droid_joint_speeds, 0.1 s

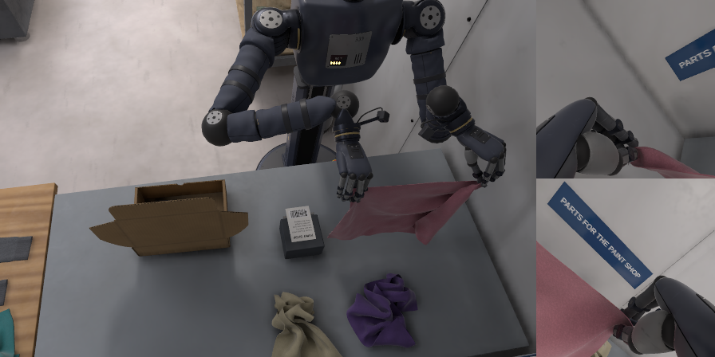R joints 79 34 -71 123 24 -95 68, 568 -90 357, 46 -9 -88, 89 9 45, 0, tips 17 42 124, 22 52 126, 7 47 125, -13 47 122, -27 49 109. L joints 44 10 -24 121 -28 -110 35, 578 231 380, 45 26 -85, -70 -49 -52, 0, tips 16 -41 125, 23 -52 126, 4 -49 124, -12 -47 122, -27 -49 109. Torso joints 799. Base. Camera 956 -385 1196, -48 10 -87, 15 99 3

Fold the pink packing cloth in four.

[0.01, -0.08, -0.01, -0.07, 0.04, -0.06, 0.01, 1.00, 0.000, 0.000, 0.000, 0.000, 0.000, 0.000, 0.000, 0.000, 0.000, 0.000, 0.000, 0.000, 0.000, 0.000, 0.000, -0.07, -0.14, -0.08, -0.18, -0.63, -0.04, 0.22, 1.00, 0.000, 0.000, 0.000, 0.000, 0.000, 0.000, 0.000, 0.000, 0.000, 0.000, 0.000, 0.000, 0.000, 0.000, 0.000, 0.002, 0.000, 0.000, 0.00]
